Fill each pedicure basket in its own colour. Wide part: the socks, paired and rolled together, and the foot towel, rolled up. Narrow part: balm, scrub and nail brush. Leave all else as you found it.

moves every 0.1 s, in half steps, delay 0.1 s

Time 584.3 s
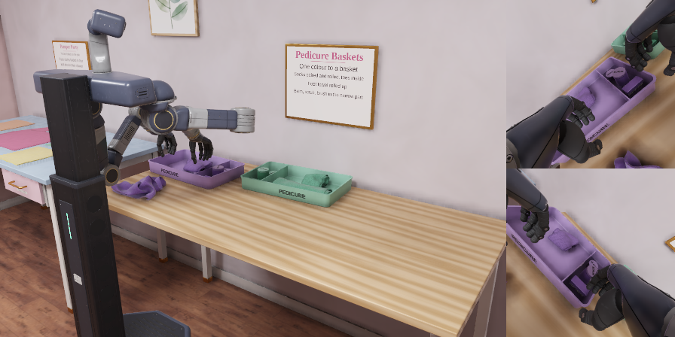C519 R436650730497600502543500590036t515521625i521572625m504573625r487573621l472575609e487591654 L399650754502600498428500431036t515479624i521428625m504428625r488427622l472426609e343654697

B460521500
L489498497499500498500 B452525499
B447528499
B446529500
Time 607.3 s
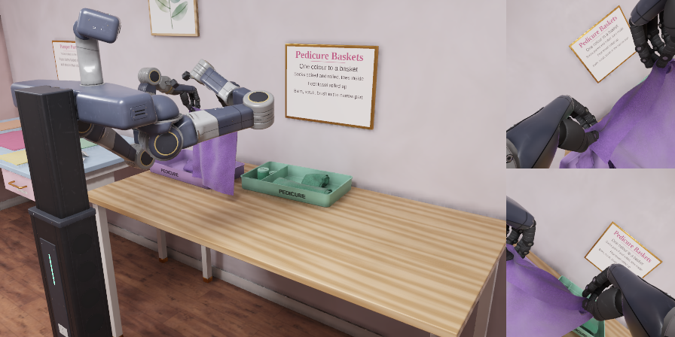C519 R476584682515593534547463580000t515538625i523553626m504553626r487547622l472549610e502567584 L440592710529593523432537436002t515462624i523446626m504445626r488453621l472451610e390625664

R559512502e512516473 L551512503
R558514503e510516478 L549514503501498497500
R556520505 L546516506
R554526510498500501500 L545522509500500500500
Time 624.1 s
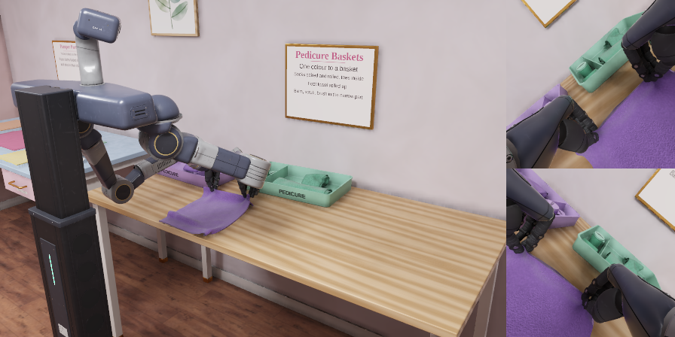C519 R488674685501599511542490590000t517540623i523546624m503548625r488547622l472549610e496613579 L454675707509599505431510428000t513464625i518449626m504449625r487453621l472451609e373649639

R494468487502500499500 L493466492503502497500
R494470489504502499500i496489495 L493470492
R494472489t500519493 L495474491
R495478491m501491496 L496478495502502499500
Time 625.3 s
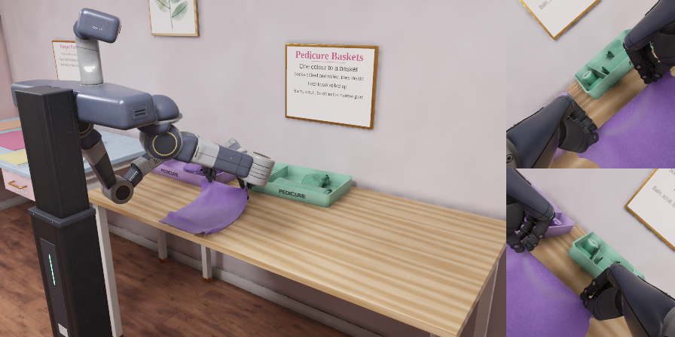C519 R487664682503599513543487589000t517542623i526546624m502549627r488546622l472549610e499611576 L453664705512599507430513430000t513464625i518449626m504449625r487453621l472451609e373649639

R501470497503502497500e506486500 L504472499504502499500
R505456494505502494500e510480497 L508454499506504498500
R506444492505504494500e511476496 L510442499508506498500
R506436494505504494500 L511436501508506498500
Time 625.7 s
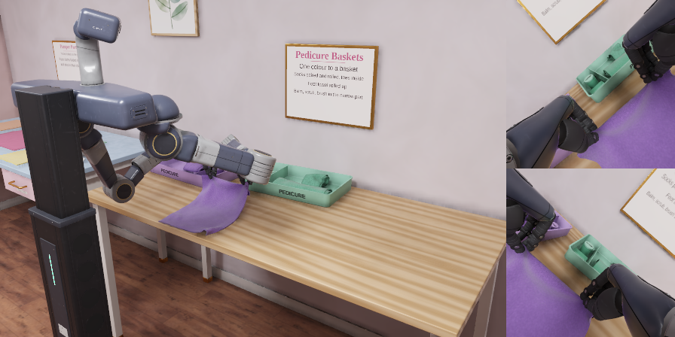C519 R487658681505599515544484588000t517542623i526546624m502549627r488546622l472549610e500608575 L455659705513599509429515431000t513464625i518449626m504449625r487453621l472451609e374648640

R506436498505504494500 L511436503508504498500
R507438502505502494500 L511436507507502496500
R509438508505502494500e507470508 L509438510505502496500
R509440510503502495500e506466513 L510438512505502496500
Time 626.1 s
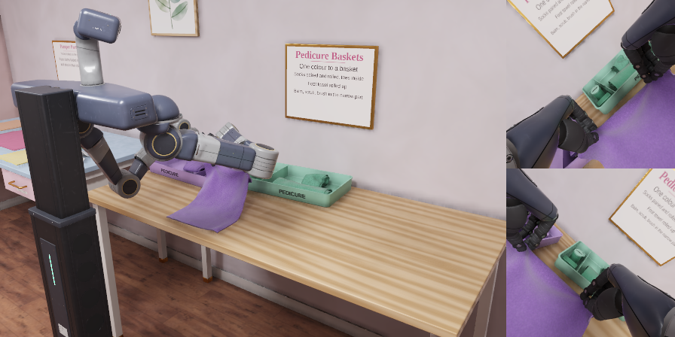C519 R489644681510598519545479587000t517542623i526546624m502549627r488546622l472549610e502603575 L458645706515598514428521434000t513464625i518449626m504449625r487453621l472451609e379645644

R508438512503500497500e504468513 L510440512
R509440514503500497500e504470511 L511440513503500497500
R509440514505500496500e504468511 L509438514505500496500
R511438513505500496500 L509438514505500496500
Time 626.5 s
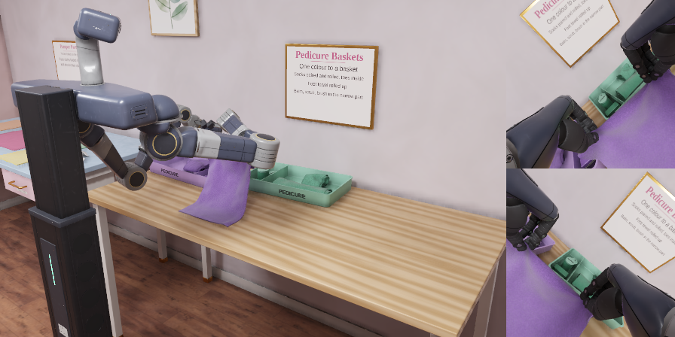C519 R492631684513597521545475586000t516542623i526546624m502549627r488546622l472549610e504596577 L460632709517597517428524435000t513464625i518449626m504449625r487453621l472451609e384639650

R511438513503500497500 L509438514503500497500
R511440513503500497500 L511438515503500497500
R511442515505500496500 L511440515505500496500
R512442519e498470513 L514440517
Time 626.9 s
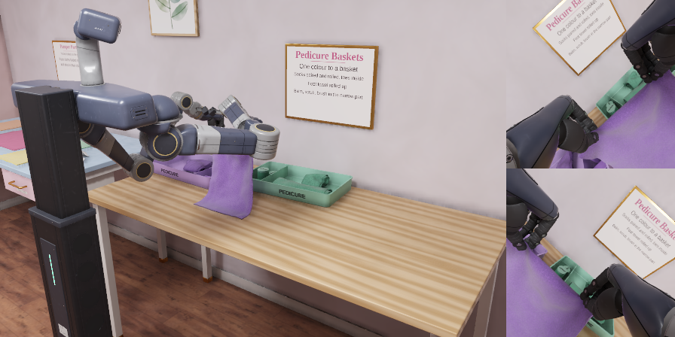C519 R494620687515596524545472585000t516542623i526546624m502549627r488546622l472549610e504590579 L463620712519596519428527436000t513464625i518449626m504449625r487453621l472451609e390632655

R514442519503500497500e497466516 L514442519503500497500
R515440520503500497500e494468521 L515442520503500497500
R514444519503500497500e495472516 L513444521503500497500
R512450517503500497500 L512448517503500497500
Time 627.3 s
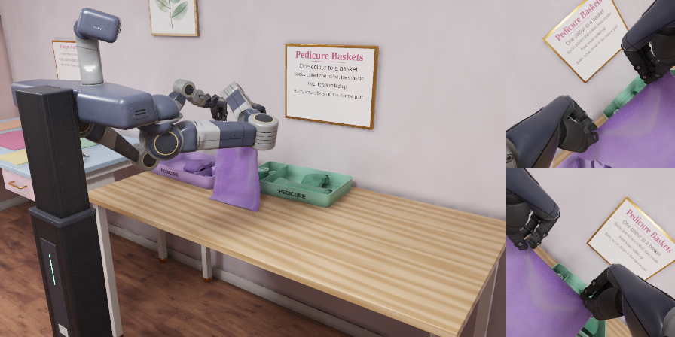C519 R498606692517595527544469584000t516542623i526546624m502549627r488546622l472549610e503583583 L467606717522595522429531437000t513464625i518449626m504449625r487453621l472451609e395624660

R509456514503500497500 L511456513503500497500
R507466510 L507468510
R506476506502500499500 L504476507502500499500
L501486502
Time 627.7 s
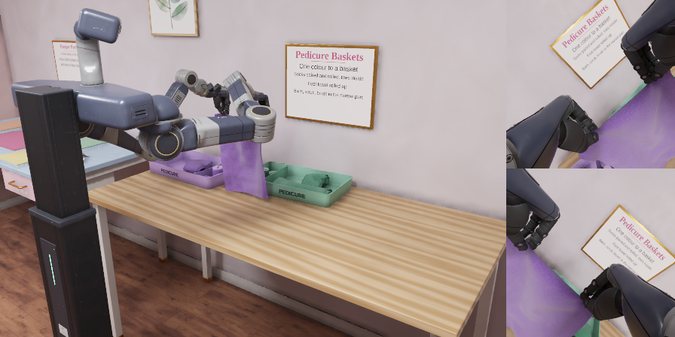C519 R501596696518594528544467584000t516542623i526546624m502549627r488546622l472549610e502578585 L469597721523594524429533438000t513464625i518449626m504449625r487453621l472451609e398616664

hold
R497498499
hold
hold
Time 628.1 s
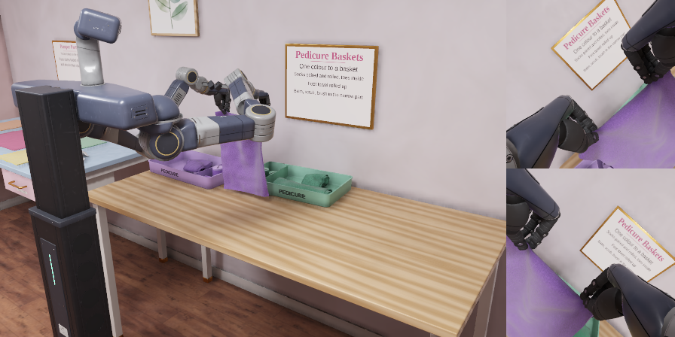C519 R502595696518594529543466583000t516542623i526546624m502549627r488546622l472549610e502578586 L470595721523594524429533438000t513464625i518449626m504449625r487453621l472451609e399615664

hold
hold
hold
hold
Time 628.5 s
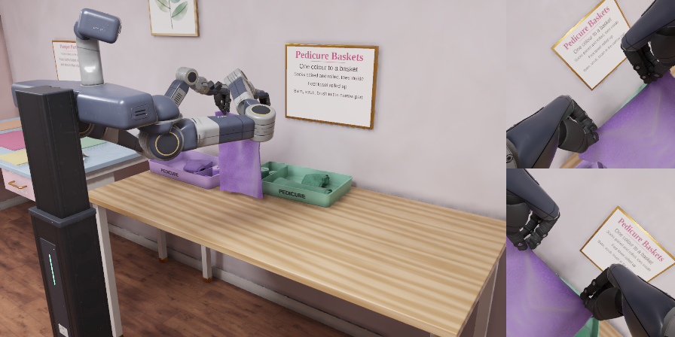C519 R502595696518594529543466583000t516542623i526546624m502549627r488546622l472549610e502578586 L470595721523594524429533438000t513464625i518449626m504449625r487453621l472451609e399615664

hold
hold
hold
hold
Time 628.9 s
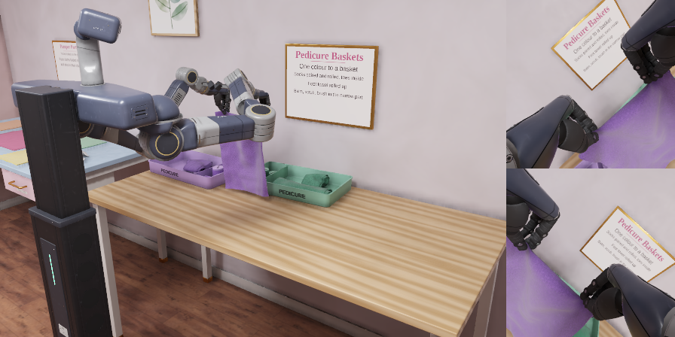C519 R502595696518594529543466583000t516542623i526546624m502549627r488546622l472549610e502578586 L470595721523594524429533438000t513464625i518449626m504449625r487453621l472451609e399615664

hold
hold
hold
hold
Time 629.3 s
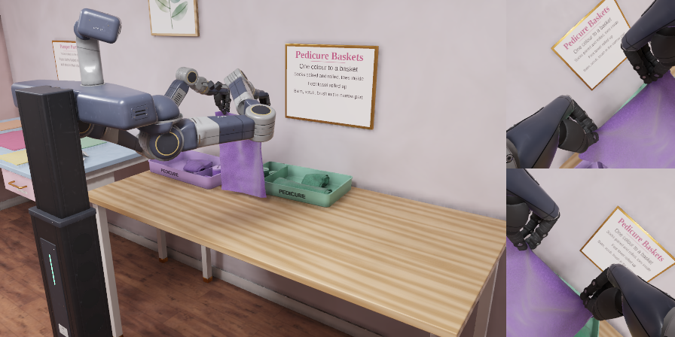C519 R502595696518594529543466583000t516542623i526546624m502549627r488546622l472549610e502578586 L470595721523594524429533438000t513464625i518449626m504449625r487453621l472451609e399615664

hold
hold
hold
hold
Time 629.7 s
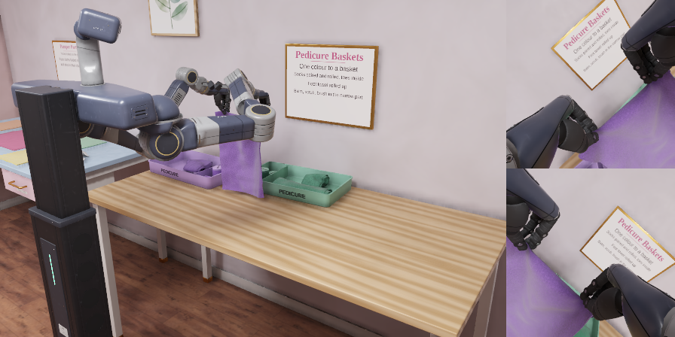C519 R502595696518594529543466583000t516542623i526546624m502549627r488546622l472549610e502578586 L470595721523594524429533438000t513464625i518449626m504449625r487453621l472451609e399615664

hold
hold
hold
hold
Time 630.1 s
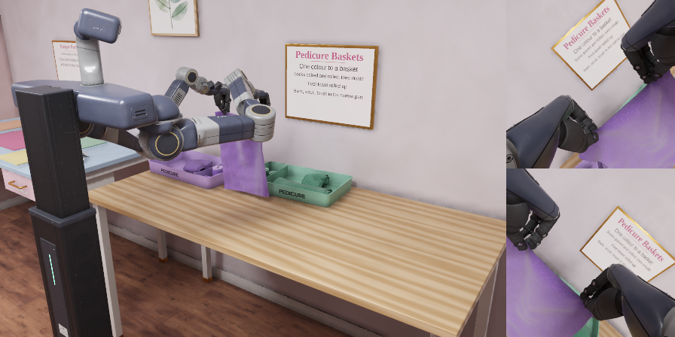C519 R502595696518594529543466583000t516542623i526546624m502549627r488546622l472549610e502578586 L470595721523594524429533438000t513464625i518449626m504449625r487453621l472451609e399615664

hold
hold
hold
hold
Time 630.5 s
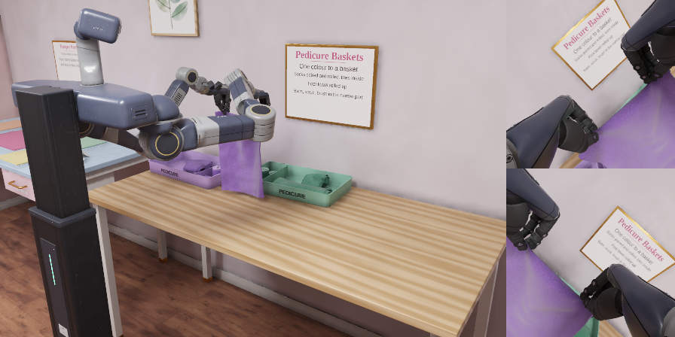C519 R502595696518594529543466583000t516542623i526546624m502549627r488546622l472549610e502578586 L470595721523594524429533438000t513464625i518449626m504449625r487453621l472451609e399615664

hold
hold
hold
hold
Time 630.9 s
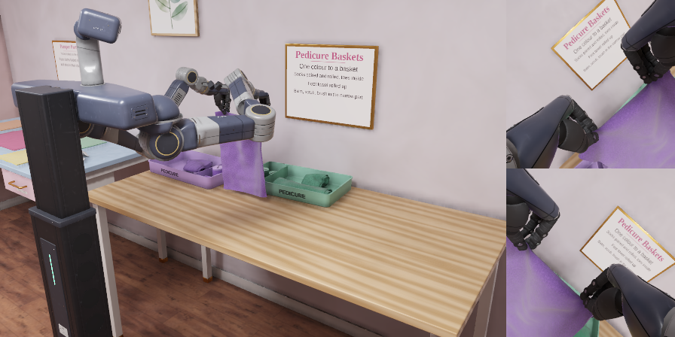C519 R502595696518594529543466583000t516542623i526546624m502549627r488546622l472549610e502578586 L470595721523594524429533438000t513464625i518449626m504449625r487453621l472451609e399615664

hold
hold
hold
hold
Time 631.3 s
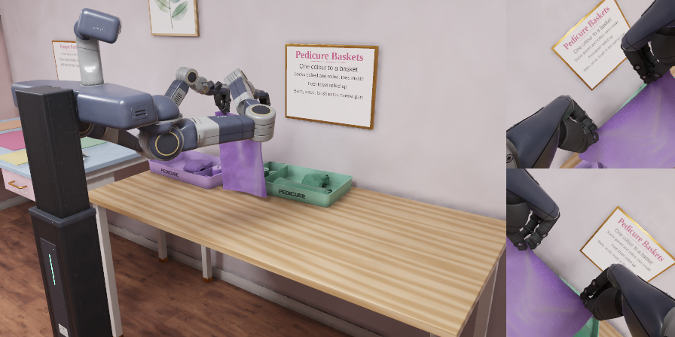C519 R502595696518594529543466583000t516542623i526546624m502549627r488546622l472549610e502578586 L470595721523594524429533438000t513464625i518449626m504449625r487453621l472451609e399615664

hold
hold
hold
hold
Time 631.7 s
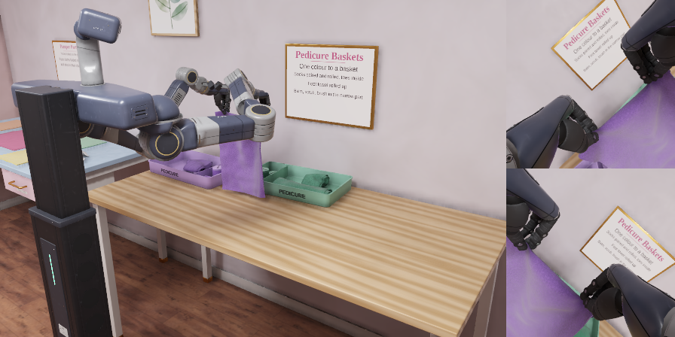C519 R502595696518594529543466583000t516542623i526546624m502549627r488546622l472549610e502578586 L470595721523594524429533438000t513464625i518449626m504449625r487453621l472451609e399615664

hold
hold
hold
hold
